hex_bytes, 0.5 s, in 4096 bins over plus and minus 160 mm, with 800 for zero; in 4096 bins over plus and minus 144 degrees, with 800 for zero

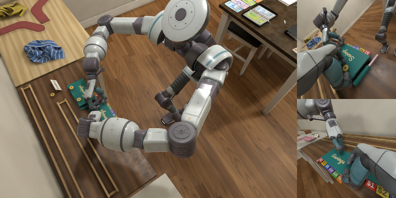R -271 1196 737, 52 76 -39, -59 -1 -81, 6, tips 27 40 132, 26 77 134, 9 54 91. L -267 1190 593, 1 100 -1, 13 -1 -99, 18, tips 24 -31 133, 26 -85 135, 9 -54 92. Camera 1218, 1 83 55, 100 -1 0

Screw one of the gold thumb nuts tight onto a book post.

800800800800800800F058008008008008008008008008008158277FD8088005C5D7F800800800800800800800800800
